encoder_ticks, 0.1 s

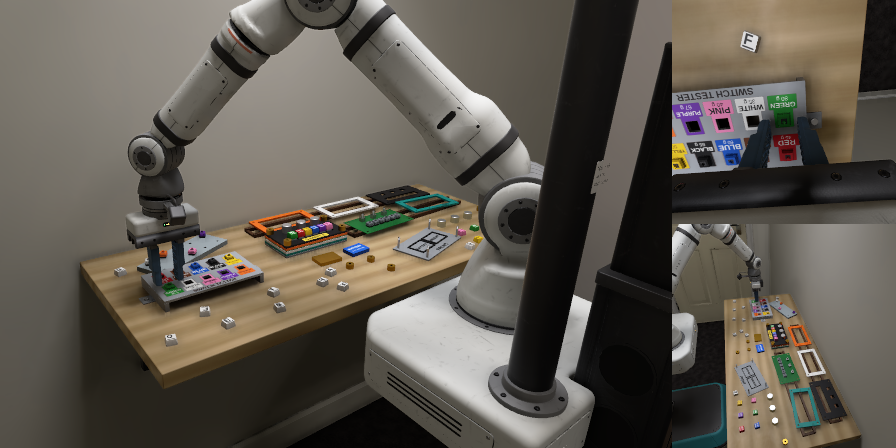R joints -37 41 96 0 42 39, 515 344 45, 0 0 -100, 3 100 0, 28. Torso joints 433. Camera -328 664 498, 71 -59 -37, -63 -78 3
1625,2519,3146,2046,2525,2492,28,433

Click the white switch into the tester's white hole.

1648,2532,3085,2046,2572,2507,28,433
